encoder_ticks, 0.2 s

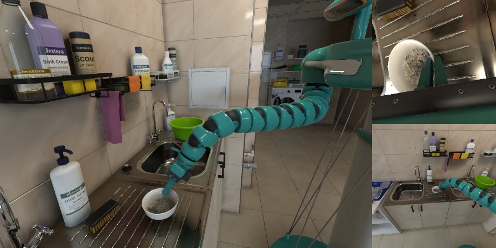R joints -68 30 16 1 -7 -21 43, 723 360 62, 50 24 -83, -1 -96 -28, 5. Torso joints 616. Camera 502 852 482, 26 -92 -31, -96 -26 -4
1277,2388,2226,2062,1974,1815,2534,5,616

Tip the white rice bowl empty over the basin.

1266,2393,2233,2070,1974,1802,2525,0,616
